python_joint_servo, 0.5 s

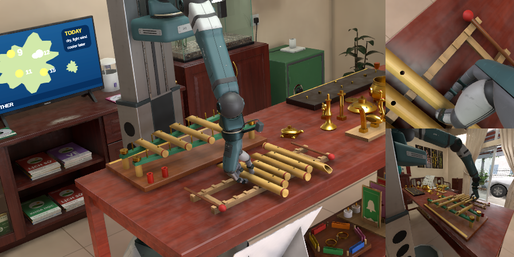R joints 33 88 56 36 72, 570 -287 816, 15 58 -80, -20 -77 -60, 8, tips 15 30 124, 15 62 125, 7 44 69. Torso joints 857. Base. Camera 1426 -1499 1551, -61 70 -36, 77 63 -10
arm.servo_j([0.576, 1.539, 0.969, 0.633, 1.253])
arm.gripper.move(0.008)
arm.move_thumb(0.015, 0.030, 0.124)
arm.move_index(0.015, 0.062, 0.125)
arm.move_middle(0.007, 0.044, 0.069)
torso.move(0.857)
base.move(0.000, 0.000, 0.000)

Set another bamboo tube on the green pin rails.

arm.servo_j([0.576, 1.499, 1.013, 0.629, 1.252])
arm.gripper.move(0.000)
arm.move_thumb(0.017, 0.047, 0.119)
arm.move_index(0.018, 0.047, 0.120)
arm.move_middle(0.007, 0.044, 0.064)
